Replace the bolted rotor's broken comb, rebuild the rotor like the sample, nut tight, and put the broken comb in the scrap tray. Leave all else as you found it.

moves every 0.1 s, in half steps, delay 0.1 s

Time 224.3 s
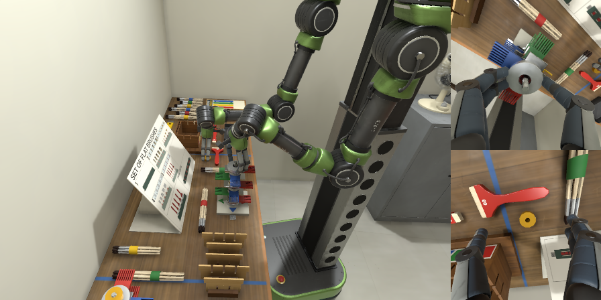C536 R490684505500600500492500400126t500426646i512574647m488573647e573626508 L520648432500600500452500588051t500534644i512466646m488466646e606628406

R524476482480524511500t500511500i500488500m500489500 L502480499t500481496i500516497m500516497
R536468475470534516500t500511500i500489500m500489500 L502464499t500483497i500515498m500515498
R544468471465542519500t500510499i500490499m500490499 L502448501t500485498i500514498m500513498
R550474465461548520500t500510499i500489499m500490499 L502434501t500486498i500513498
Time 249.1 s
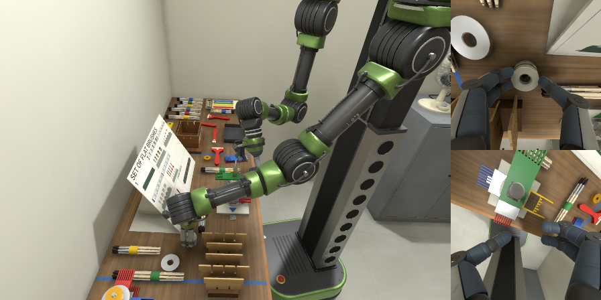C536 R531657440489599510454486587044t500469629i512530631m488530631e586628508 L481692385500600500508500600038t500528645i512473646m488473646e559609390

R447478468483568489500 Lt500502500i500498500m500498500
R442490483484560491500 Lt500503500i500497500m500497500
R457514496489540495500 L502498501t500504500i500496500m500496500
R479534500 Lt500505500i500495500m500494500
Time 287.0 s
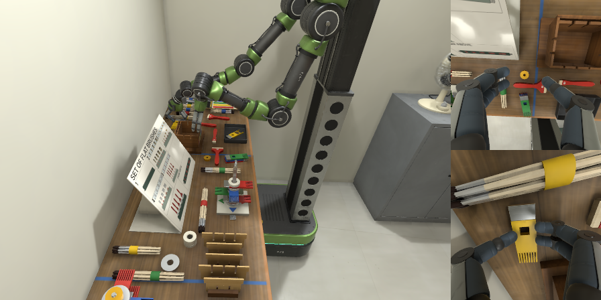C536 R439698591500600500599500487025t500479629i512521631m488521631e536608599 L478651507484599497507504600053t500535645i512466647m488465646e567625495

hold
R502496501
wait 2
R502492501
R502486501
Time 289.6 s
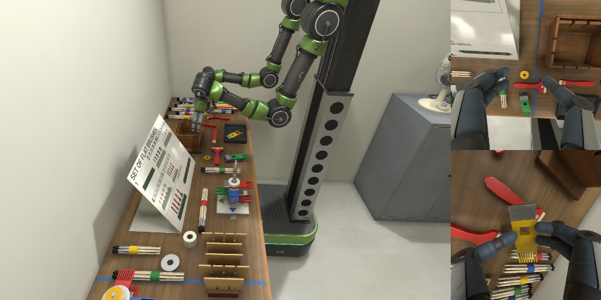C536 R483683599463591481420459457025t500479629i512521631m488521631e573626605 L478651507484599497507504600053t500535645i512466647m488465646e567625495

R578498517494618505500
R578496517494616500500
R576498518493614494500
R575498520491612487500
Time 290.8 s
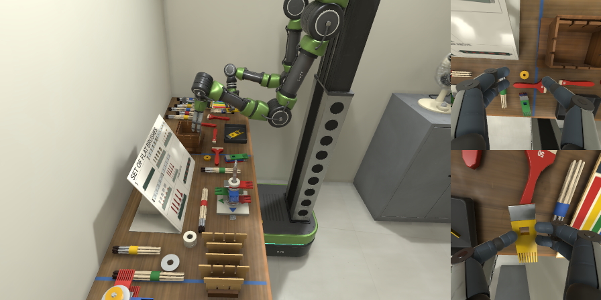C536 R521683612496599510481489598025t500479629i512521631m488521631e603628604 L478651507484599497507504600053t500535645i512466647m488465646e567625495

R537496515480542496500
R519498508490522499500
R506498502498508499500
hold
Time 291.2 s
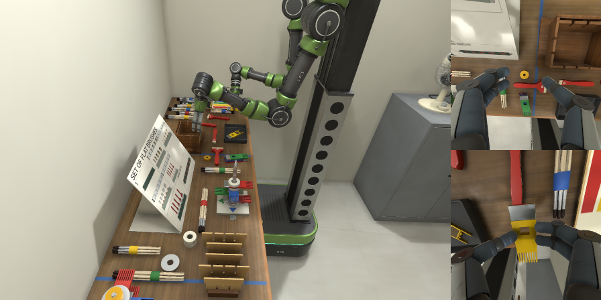C536 R527682614500600499505501600025t500479629i512521631m488521631e608627601 L478651507484599497507504600053t500535645i512466647m488465646e567625495

hold
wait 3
R502502499
hold
hold
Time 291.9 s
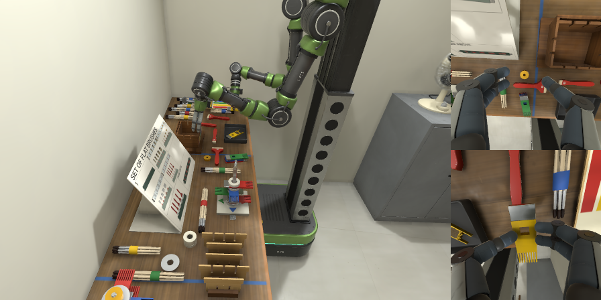C536 R527682614500600500505500600025t500479629i512521631m488521631e608627601 L478651507484599497507504600053t500535645i512466647m488465646e567625495

Ri500493497
R502498501
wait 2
B500502501
B500509503
B499519507
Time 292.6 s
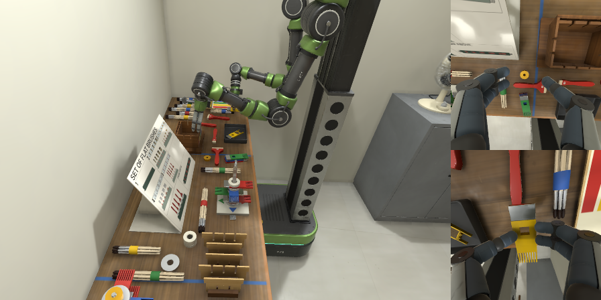C536 R527683614500600500505500600025t500479629i512521631m488521631e608627600 L478651507484599497507504600053t500535645i512466647m488465646e567625494

B499530511
B499539514
B499547517
B498554519
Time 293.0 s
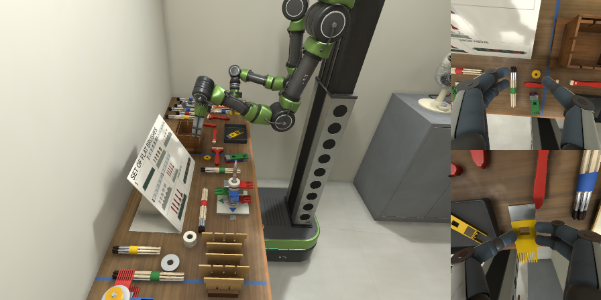C536 R525683600500600500502500600025t500479629i512521631m488521631e607627589 L480651492484599496504505600053t500535645i512466647m488465646e569625481

B497559521
B497562523
B497565524
B497566524
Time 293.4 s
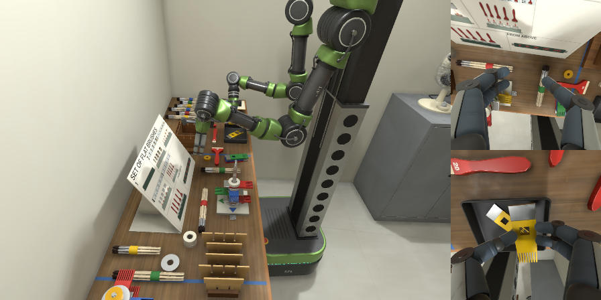C536 R523683569500600500496500600025t500479629i512521631m488521631e605627563 L484651458484599495498505600053t500535645i512466647m488465646e574625454

B497565524
B497562523
B498559521
B498553519
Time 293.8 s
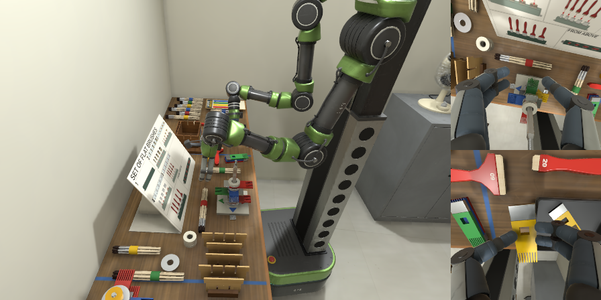C536 R522683534500600500489500599025t500479629i512521631m488521631e605627534 L492651420485599494491504600053t500535645i512466647m488465646e582625423

B498546517
B499538514
B499530511
B499520507
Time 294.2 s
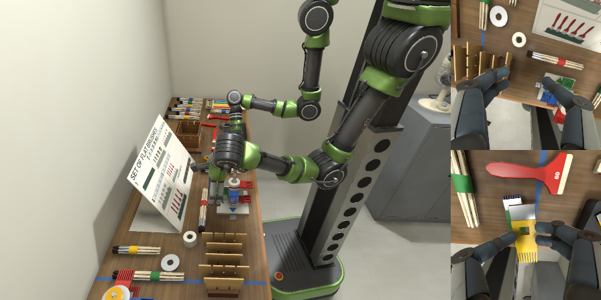C536 R524682509500600500483500599025t500479629i512521631m488521631e606627513 L500651393485599494486504599053t500535645i512466647m488465646e589625401

B500509503
hold
hold
hold
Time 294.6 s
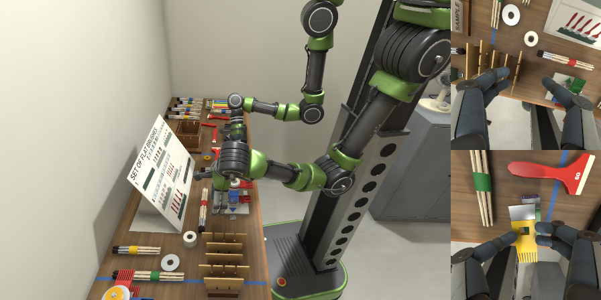C536 R525682502500600500482500598025t500479629i512521631m488521631e607627508 L502651387485599494485504599053t500535645i512466647m488465646e591625396

hold
hold
hold
hold
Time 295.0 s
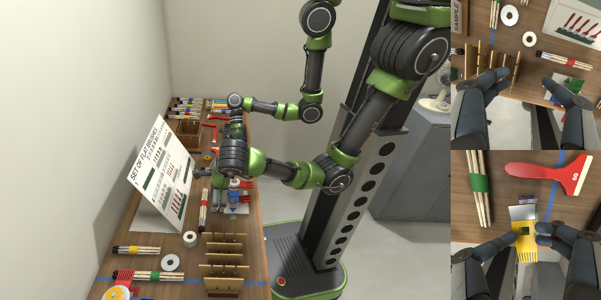C536 R524683503500600500482500598025t500479629i512521631m488521631e607627508 L502651388485599493485504599053t500535645i512466647m488465646e591625396

hold
hold
R498512514
R498526522500498500500
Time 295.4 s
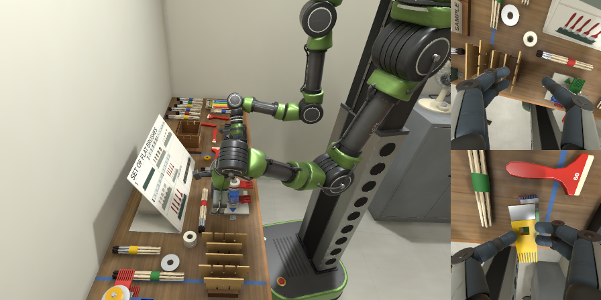C536 R524683503500600500482500598025t500479629i512521631m488521631e607627508 L502651387485599493485504599053t500535645i512466647m488465646e591625396

R496538522
R499542512
R501536504
R501528502t500508496i500495498m500493497
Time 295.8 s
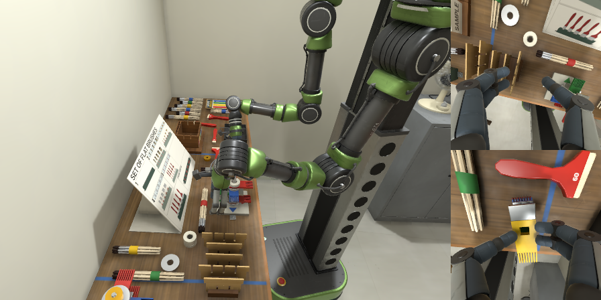C536 R524688506500600500481500598025t500479629i512521631m488521631e605628508 L502651387485599493485504599053t500535645i512466647m488465646e591625396

R502516501t500503499i500498500m500498499
R502508501t500499500i500501500m500501500
Rt500498500i500502500m500502500
Rt500496500i500504500m500504500
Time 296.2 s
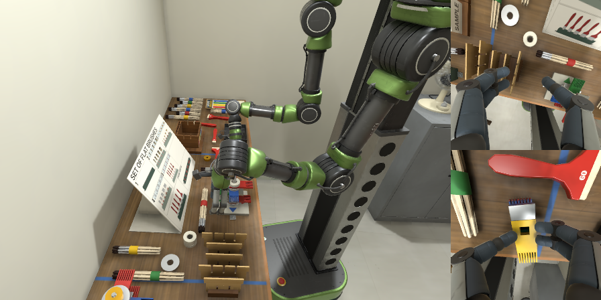C536 R524692506500600500481500598025t500479629i512521631m488521631e605628508 L502651387485599493485504599053t500535645i512466647m488465646e591625396

Rt500491500i500509500m500509500
hold
Rt500494500
hold
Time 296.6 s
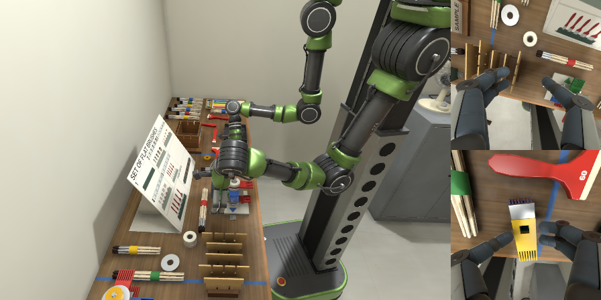C536 R524692506500600500481500598040t500471629i512528631m488528631e605628508 L502651387485599493485504599053t500535645i512466647m488465646e591625396

hold
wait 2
R502496501
R502490501
R502484501
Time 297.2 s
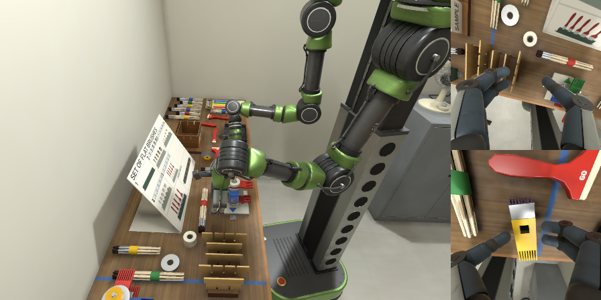C536 R524692506500600500481500598045t500469629i512530631m488530631e605628508 L502651387485599493485504599053t500535645i512466647m488465646e591625396

R502478499502498501500
R506476495509480505500
R511478491516458509500
R516482488523436513500
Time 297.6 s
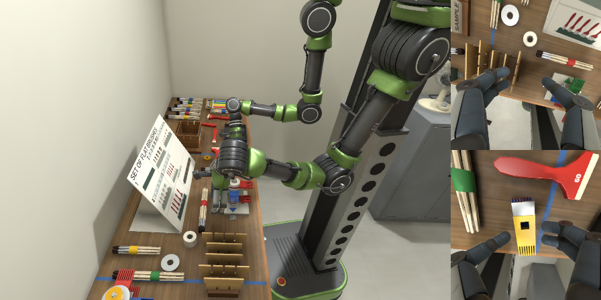C536 R524688506499600503475497597045t500469629i512530631m488530631e605627508 L502651387485599493485504599053t500535645i512466647m488465646e591625396

R520486487527424516500
R522490490527414521500
R522490490526408524500
R521490494522402525500
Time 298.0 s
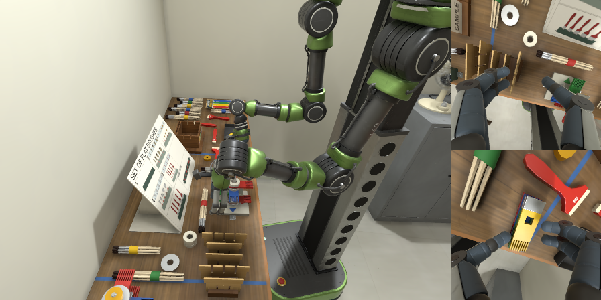C536 R526686504484598514437479575045t500469629i512530631m488530631e610627510 L502651387485599493485504599053t500535645i512466647m488465646e591625396

R520490497515398525500
R516490503513392520500
R511490505510390515500
R507492506508386509500
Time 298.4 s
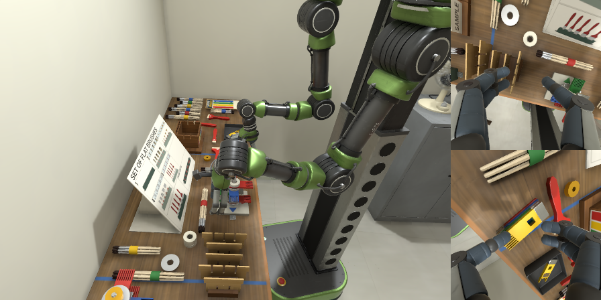C536 R529685504463593507410462524045t500469629i512530631m488530631e619625513 L502651387485599493485504599053t500535645i512466647m488465646e591625396

R502496509508386502500
R497498510507384496500
R493498510511386491500 L498502499
R491496510515388486500 L473518498501508496500
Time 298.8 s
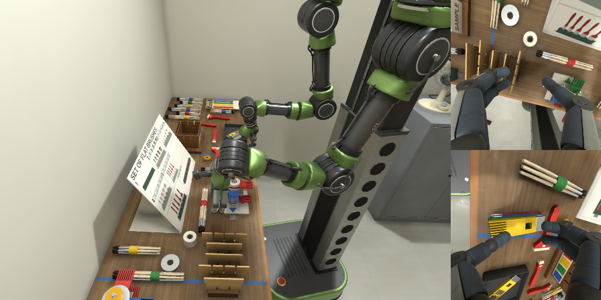C536 R528684505464592485416461461045t500469629i512530631m488530631e620624513 L502651387485599493485504599053t500535645i512466647m488465646e591625396

R488494507520390483500 L447540497502514492500
R487490502525394480500 L421560493503522488500
R484486499528398481500 L410574492504524487500
R484484497530404484500 L415586492504524487500
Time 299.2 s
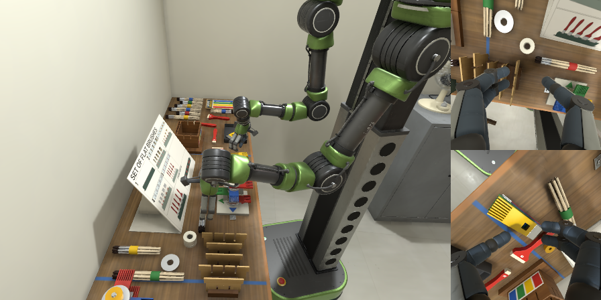C536 R527683506486597480455476414045t500469629i512530631m488530631e613626513 L492659387490599496493504600053t500535645i512466647m488465646e583623394

R486484498531408488500 L429592492504522487500
R490484499529416494500 L459598492504516487500
R492486498526428497500 L483594493503512488500
R496490499519452499500 L499568496
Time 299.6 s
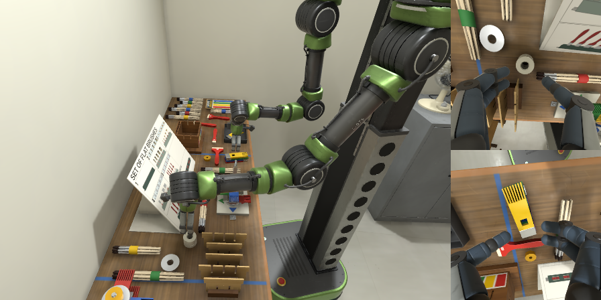C536 R524680506500600494504494400045t500469629i512530631m488530631e608627515 L481675385498600499506501600053t500535645i512466647m488465646e566614390

hold
L502510501
hold
hold
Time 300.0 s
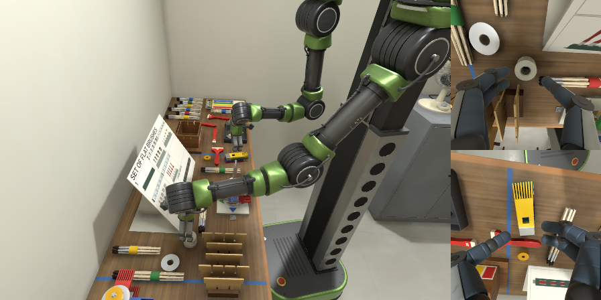C536 R524680506500600500520500402045t500469629i512530631m488530631e609627516 L481681385500600500508500600053t500535645i512466647m488465646e562612389

hold
R502514501
R504528501
R504540501
R504544501 L502500501
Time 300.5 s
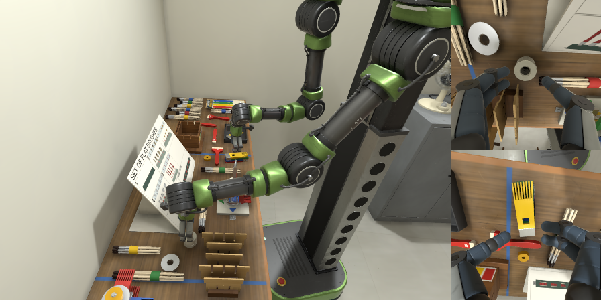C536 R524682506500600500520500402045t500469629i512530631m488530631e609627516 L481682385500600500508500600053t500535645i512466647m488465646e562612389

R502544499 L502516501
R502544499 L499532502
R502536501 L499538502
R502528501 L502536501
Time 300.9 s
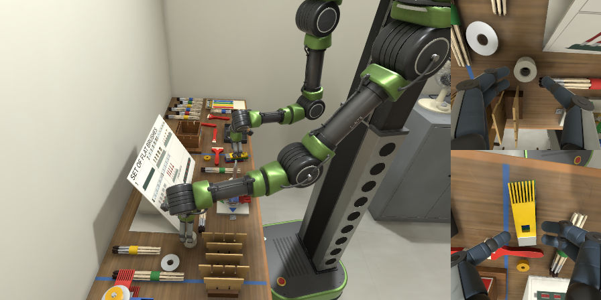C536 R524689506500600500520500402045t500469629i512530631m488530631e609627516 L481684385500600500508500600053t500535645i512466647m488465646e562611389

R502516501 L502526501
R502508501t500504500i500495499m500496499 L502520501t500496500i500504500m500504500
Rt500511501i500488500m500488500 Li500505500m500505500
Rt500505499i500496499m500496499 L502506501t500495500i500505500
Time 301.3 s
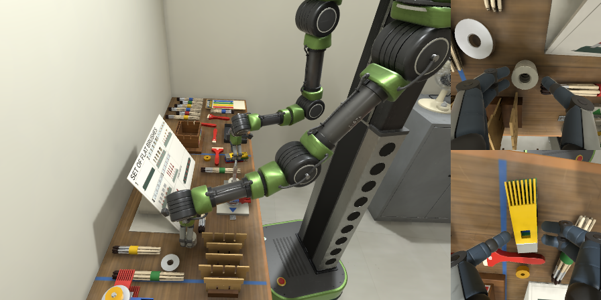C536 R524693506500600500519500402043t500470629i512530631m488530631e608627516 L481689385500600500508500600052t500535645i512466647m488466646e560610388

R502498501t500502500i500498500m500498500 Lt500496500i500505500m500505500
R502496501t500502500i500498500m500498500 Lt500496500i500505500m500505500
Rt500509496i500493498m500493498 Lt500493499i500506499m500506499
R502494501t500503500i500497500m500497500 Lt500483495i500513497m500512497
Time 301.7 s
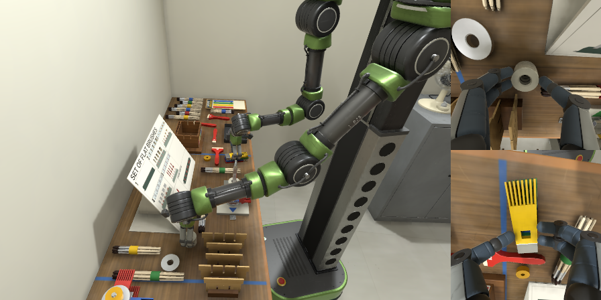C536 R524693506500600500519500402032t500476629i512524631m488524630e608627516 L481690385500600500508500600041t500530645i512472647m488471647e560610388

Rt500503499i500498499m500498499 Lt500475491i500519494m500519494
R502494501t500508496i500493497m500495498 Lt500479493i500517495m500517495
R502494501t500514492i500489495m500490496 Lt500481494
Rt500511494i500490496 Lt500483495i500515496m500516496
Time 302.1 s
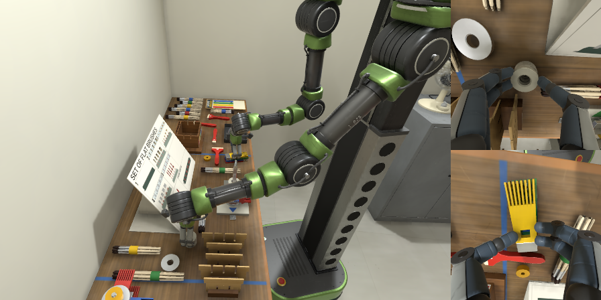C536 R524692506500600500519500402021t500481628i512519630m488519629e609627516 L481690385500600500508500600037t500527644i512473646m488472646e560610388

R502496501t500494505i500503503m500502503 Lt500485496m500515496
Rm500506504 Lt500486496i500514496m500514496
Rt500490506 Li500513497m500513497
Ri500503501
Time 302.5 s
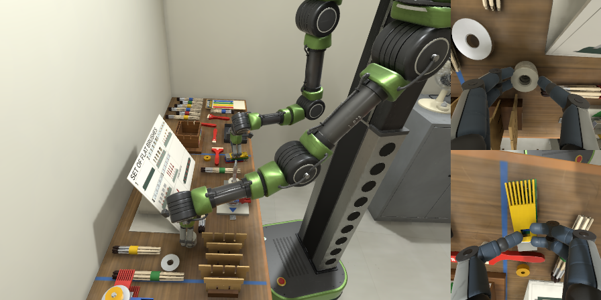C536 R524692506500600500519500402015t500484628i512516630m488516630e609627516 L481690385500600500508500600038t500527644i512473646m488472646e560610388

Lt500486497
Lt500487497
hold
Li500511497m500512497
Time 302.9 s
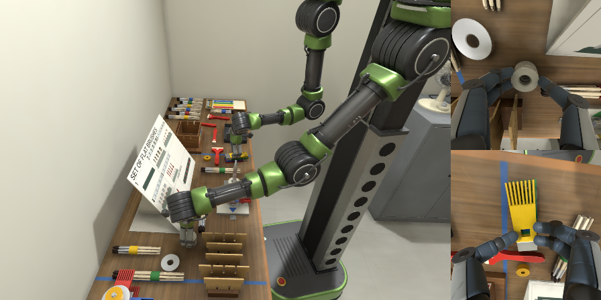C536 R524692506500600500519500402021t500480629i512519631m488518631e609627516 L481690385500600500508500600038t500528645i512473647m488473646e560610388

Lm500511497
R502504499 Lt500488497m500510498
R502506499t500492500i500508500m500509500 Li500510498
Rt500489500i500511500m500512500
R500502500i500510500m500510500
hold
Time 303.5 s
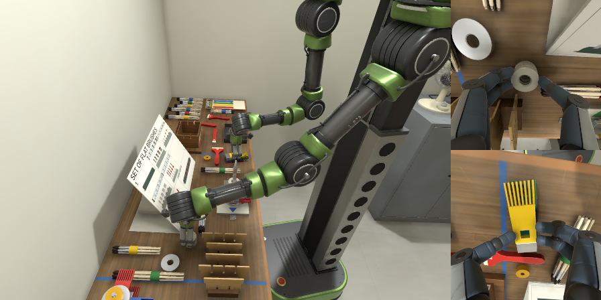C536 R524693506500600500520500402033t500474630i512524631m488524631e609627516 L481690385500600500508500600038t500528645i512473647m488472647e560610388

hold
hold
R502500501
R502502501
hold
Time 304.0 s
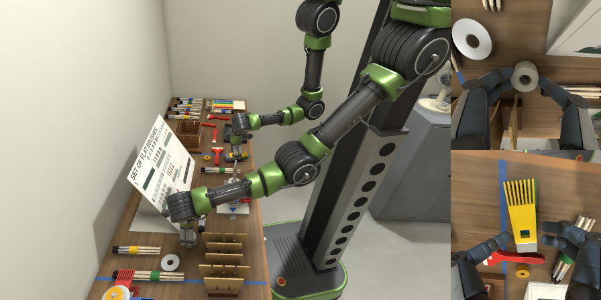C536 R524693506500600500519500402044t500469629i512530631m488530631e608627516 L481690385500600500508500600038t500528645i512473647m488472647e560610388

R502504501
hold
Rt500508500i500491500m500491500
Rt500502499i500498499m500498499
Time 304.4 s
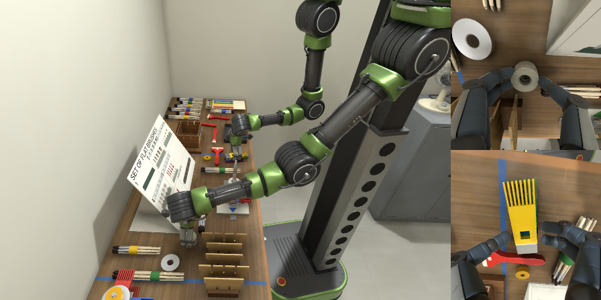C536 R524694506500600500519500402043t500469629i512530631m488530631e608627516 L481690385500600500508500600038t500528645i512473647m488472647e560610388

Rt500509497i500493498m500493498
Rt500505500i500495500m500495500 Lt500489498
Rt500504501i500496501m500496501
Rt500503502i500496501m500496501
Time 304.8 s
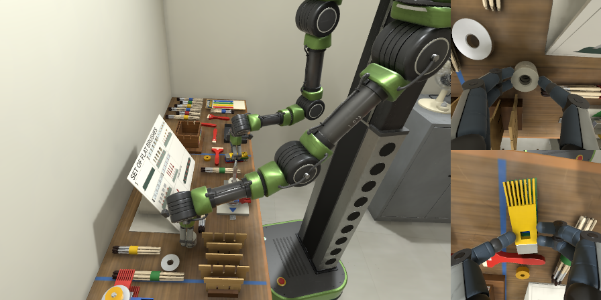C536 R524694506500600500519500402028t500477628i512522630m488523630e608627516 L481690385500600500508500600038t500528645i512473647m488473647e560610388

Rt500502499i500498499m500498499 Lt500489497i500509498m500509498
hold
Rt500504498i500497499m500497499 Lt500490498i500508498m500508498
R502498501
hold
R502496501t500503499i500496499m500496499
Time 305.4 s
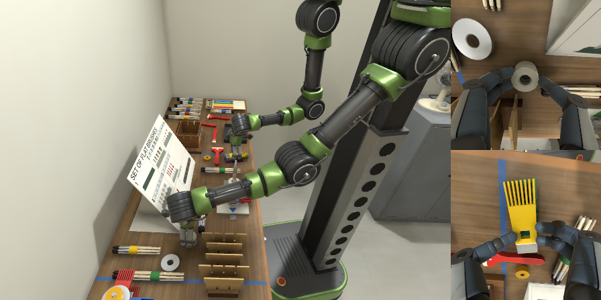C536 R524693505500600500519500402026t500479628i512521631m488521631e608627516 L481690385500600500508500600038t500528645i512473647m488473647e560610388

R502496501t500504499
R502494501t500505498i500496498
R502494501i500496498m500496498
R502494501t500507497i500495498m500495498 Lt500491498i500507498m500507498
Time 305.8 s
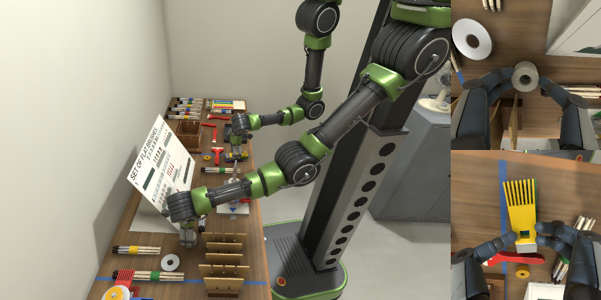C536 R524693506500600500519500402025t500479629i512521631m488521631e608627516 L481690385500600500508500600038t500528645i512473647m488473647e560610388

R502494501
Ri500494498m500494498
R502496501t500508496 Li500508498m500508498
Rt500509495i500493497m500493497 Lt500489497
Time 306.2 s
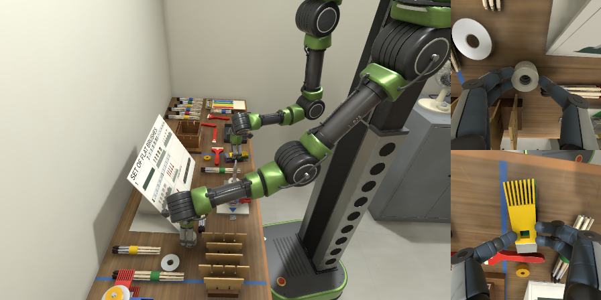C536 R524692506500600500519500402025t500479629i512521631m488521631e609627516 L481690385500600500508500600038t500528645i512473647m488473646e560610388

Rt500510495 Li500509498m500509498
Ri500492497m500492497
hold
Rt500511494i500491496m500491496
hold
R502494501
R502488501
R502478501
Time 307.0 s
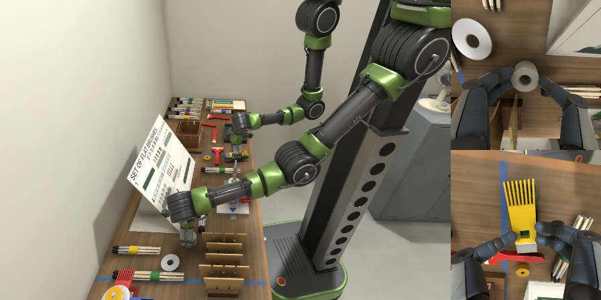C536 R524692506500600500519500402025t500479629i512521631m488521631e609627516 L481690385500600500508500600038t500528645i512473647m488473646e560610388

R501468496500498500500
R500446473499484502500
R498422443499466502500
R496400413498450501500
